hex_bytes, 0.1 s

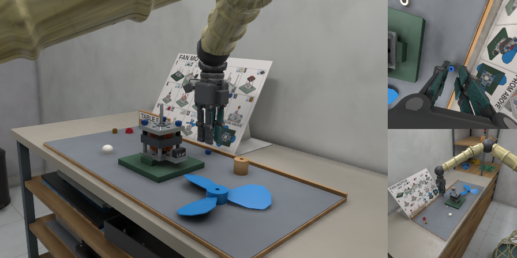R 52 261 924, 0 100 0, 72 0 69, 22. Camera 326, 1 26 97, 100 -3 0

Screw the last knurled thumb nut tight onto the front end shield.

7FF7F285C800800800CD3
